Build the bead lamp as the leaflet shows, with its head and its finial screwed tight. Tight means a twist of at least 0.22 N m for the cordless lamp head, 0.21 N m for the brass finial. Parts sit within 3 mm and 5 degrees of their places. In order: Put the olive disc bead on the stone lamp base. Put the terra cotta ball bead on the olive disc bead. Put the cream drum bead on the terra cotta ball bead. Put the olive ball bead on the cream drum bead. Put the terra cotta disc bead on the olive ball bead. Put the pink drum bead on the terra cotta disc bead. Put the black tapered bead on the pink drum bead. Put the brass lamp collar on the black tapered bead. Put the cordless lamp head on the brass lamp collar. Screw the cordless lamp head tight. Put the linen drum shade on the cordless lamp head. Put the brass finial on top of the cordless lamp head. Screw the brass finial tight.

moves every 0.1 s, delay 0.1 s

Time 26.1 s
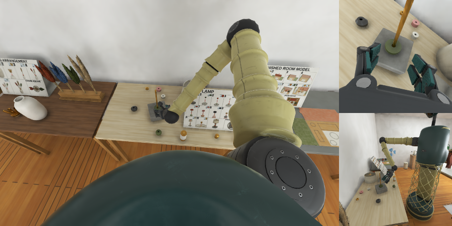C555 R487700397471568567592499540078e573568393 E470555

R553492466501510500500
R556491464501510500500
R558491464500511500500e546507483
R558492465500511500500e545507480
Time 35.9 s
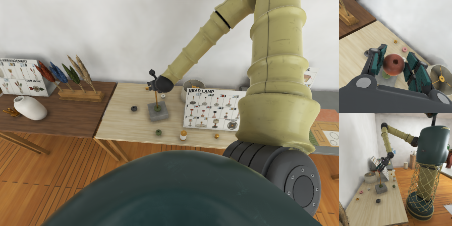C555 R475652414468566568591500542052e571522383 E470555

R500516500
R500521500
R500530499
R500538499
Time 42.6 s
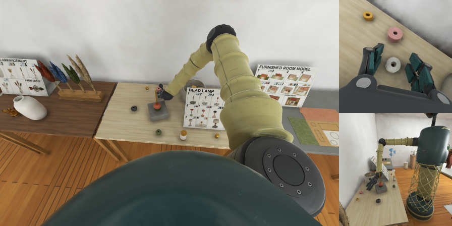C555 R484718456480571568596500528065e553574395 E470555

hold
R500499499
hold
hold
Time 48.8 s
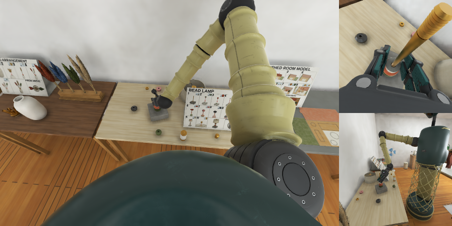C555 R475690414470571564590500543037e558550393 E470555

hold
hold
hold
hold
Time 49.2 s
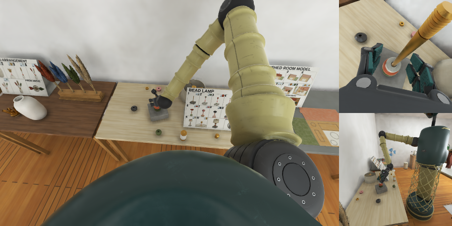C555 R475690414470571564590499543070e558550393 E470555

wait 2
R502496494
R506492487
R509488479
R511487474e511493497
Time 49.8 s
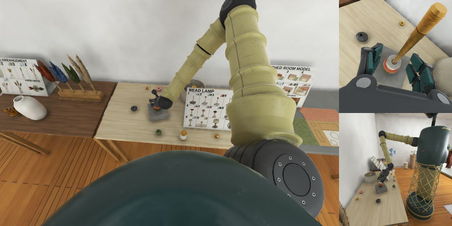C555 R477689411470571564590499543070e559549393 E470555

R510490472e508495498
R508496472499499500500e506499499
R505505472498498499500e500505501
R502515470497497499500e493513503
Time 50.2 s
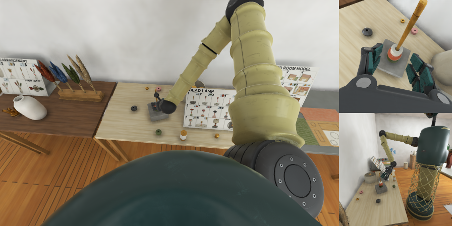C555 R481685400470571563590500543070e563546392 E470555

R499522464497496499500e486521505
R498527460496496498500
R498529457496495497500
R498528459496495498500
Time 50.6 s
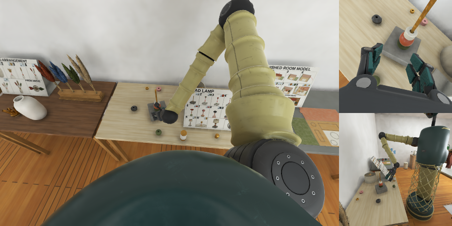C555 R481693384468575558588500548070e558554394 E470555

R498525464496496498500
R499520471497497498500e482521502
R499514479498498499500e487513502
R499510485498498500500
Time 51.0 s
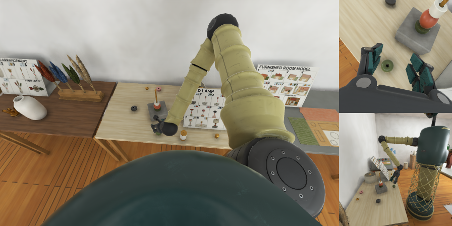C555 R481704369468579553585499553070e550566395 E470555

R500505492
hold
hold
hold
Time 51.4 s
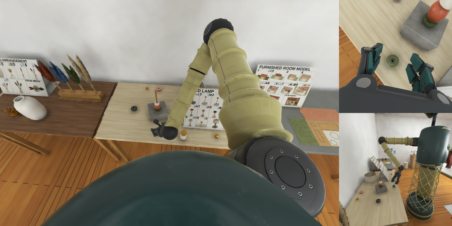C555 R481707365467580551584500554070e548569395 E470555

R498505502
R496511504
R495517506
R495519507
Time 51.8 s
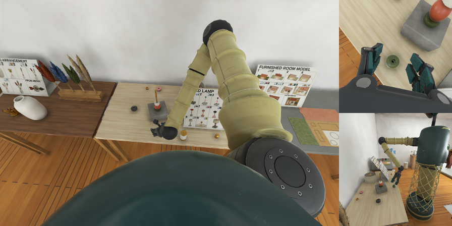C555 R480710366467580551584500554070e548571396 E470555

R497518505
R498516502
R499514501e492509500
R500512500e491509499
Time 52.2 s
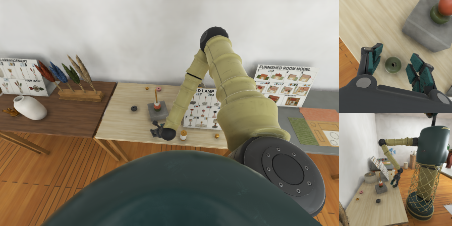C555 R478718368467580551584500554070e546577395 E470555

R500507500e498505500
Re501502500
hold
hold
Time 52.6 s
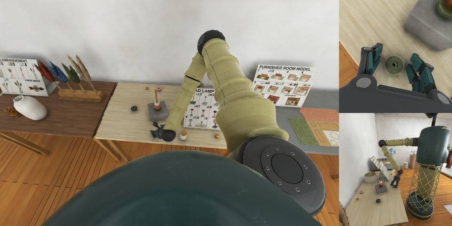C555 R478721368467580551584500554070e544579395 E470555

R499500500500500499468
hold
R500499500
hold
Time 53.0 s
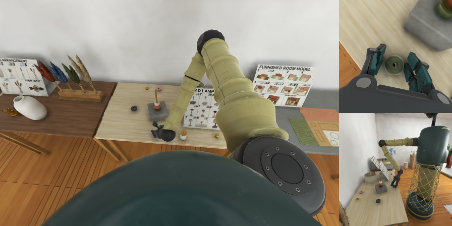C555 R478721368467580551584500554044e544579395 E470555

hold
hold
R499491500
R500481501
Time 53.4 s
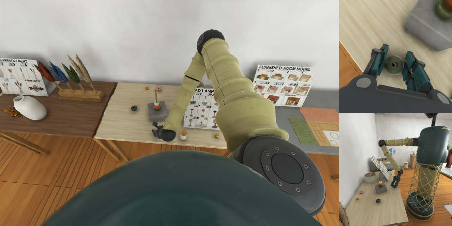C555 R478721368467580551584500554044e544579395 E470555

R500471507500501500500
R500464513
R500456521500502500500e514455497
R501451527500503500500e517446495
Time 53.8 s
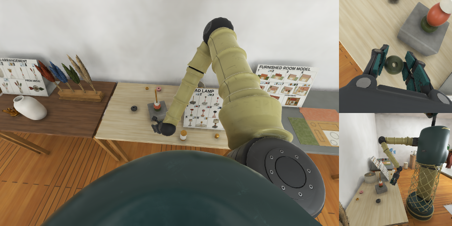C555 R478707372468580551584500554044e548568395 E470555

R500446531500504500500
R500443533500504500500
R501442533500504499500e519439484
R501442533500504499500e515439481
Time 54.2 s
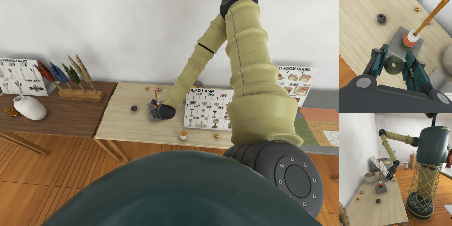C555 R479683386470580552587500549044e558544392 E470555

R500445531501504500500e512443479
R500450529501503500500e510450479
R500457524500503499500
R500465520
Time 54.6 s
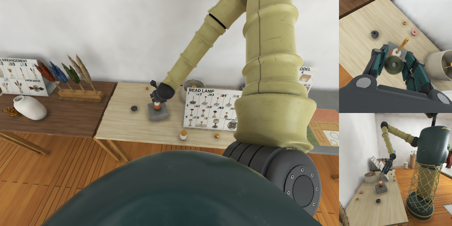C555 R479661399473580554589500545044e564520383 E470555

R499476514500502500500
R500483510
R500491505
hold
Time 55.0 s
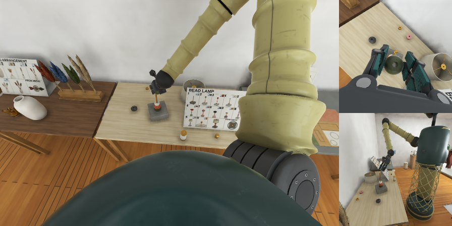C555 R480651405474580554590500543044e566509378 E470555

R499499500501500500500
hold
hold
R496501507
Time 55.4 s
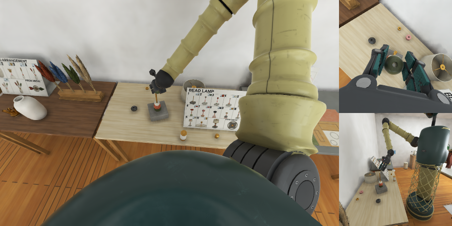C555 R479651405474580555590500543044e566509377 E470555

R492502515
R490503521499500499500
R490503521e483498501
R493506514e487503503
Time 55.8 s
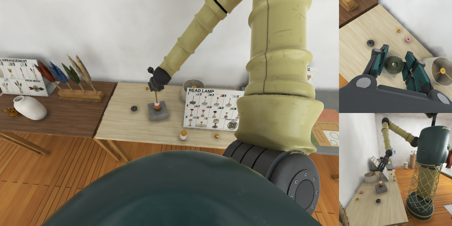C555 R476652412475580554590500543044e563509378 E470555

R497509506
R499513502
R500517500
R500525499
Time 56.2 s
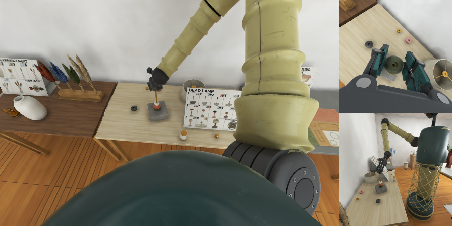C555 R474657415475580554590499543044e559512380 E470555

R500532499
R500540499e494537516
R500545499e492540516
R499541499
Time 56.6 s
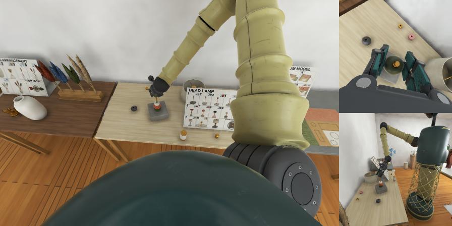C555 R475672415475580554590499543043e557524386 E470555

R499533499
R500523499
R500516499
R499508499
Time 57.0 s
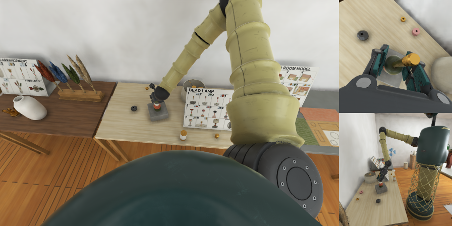C555 R475685415475580554590500543043e555538391 E470555

hold
hold
hold
R499499499500500500538
hold
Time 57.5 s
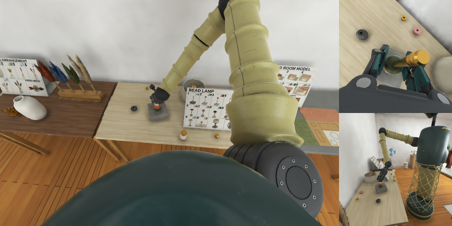C555 R475687415475580554590500543043e555540391 E470555

hold
R500499500
hold
hold
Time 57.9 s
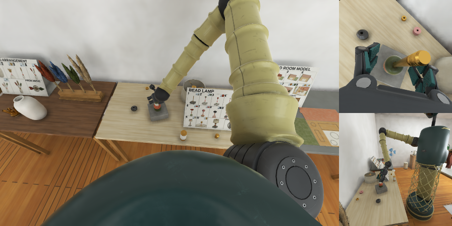C555 R475687415475580554590500543082e555540391 E470555

hold
hold
R503496492
R507492484
R511487477e510490496
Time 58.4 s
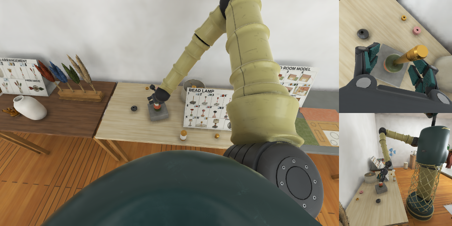C555 R476685411475580554590500543082e557539391 E470555

R513484473500501500500
R516482476500503500500
R521481484500506499500
R526477494499510499500
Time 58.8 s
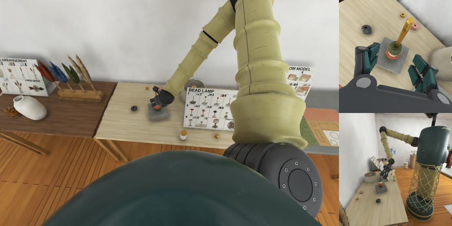C555 R483678403476580555592500540082e562535389 E470555

R532473501498515499500
R540467505498520499500e527469483
R546462507497523499500e531464478
R551460509497525499500e535464474
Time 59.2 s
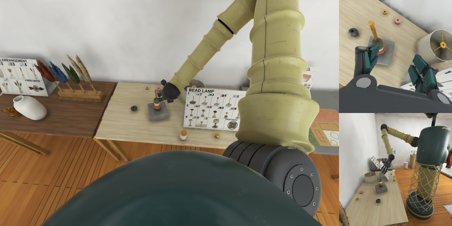C555 R498666403490582557599500517082e573525383 E470555

R554460510497527499500e537466471
R556464515497529499500e536471471
R557470520496531500500e533477473
R555480525496531500500e528488480
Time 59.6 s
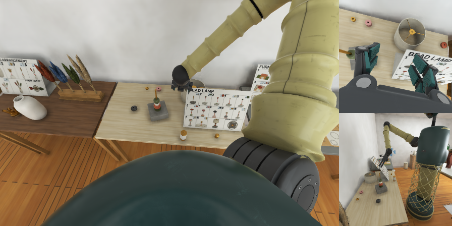C555 R521650409512585552597501477082e591511371 E470555

R551489528497530500500e521498488
R543497528498526500500e514503495
R535502525498522500500
R524504520498517500500
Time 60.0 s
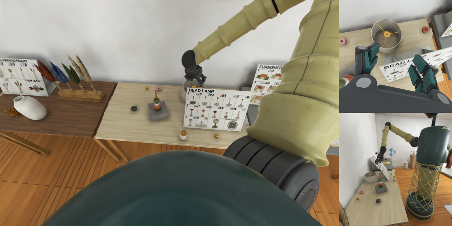C555 R542646420529587539580500440082e602510365 E470555

R517505515499512500500
R514505513500509500500
R515506513500510500500
R520508518500513501500
